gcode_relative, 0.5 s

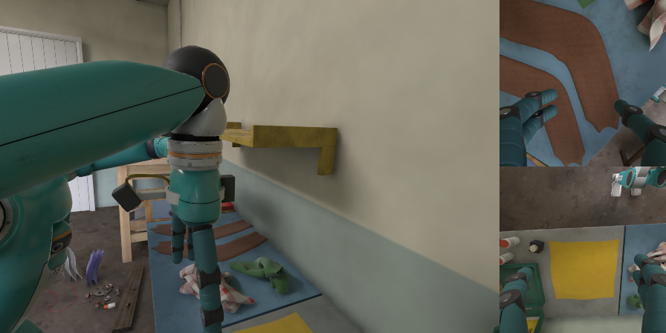R 394 -457 229, 0 0 -100, 0 100 0, 126, tips 0 -75 146, 12 74 147, -12 74 147. L 484 28 103, 12 -1 -99, -85 -52 -10, 73, tips 0 50 146, 12 -41 147, -12 -41 147. Base. Camera 335 -725 427, 42 89 -18, 91 -42 4

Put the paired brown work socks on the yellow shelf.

T2 G91 G1 X52.2 Y52.8 Z-34.4 A1.1 B4.9 C-34.3 S43.7
T2 M100 (thumb) 0.0 -15.3 0.0
T2 M100 (index) 0.0 8.2 0.1
T2 M100 (middle) 0.0 8.2 0.1
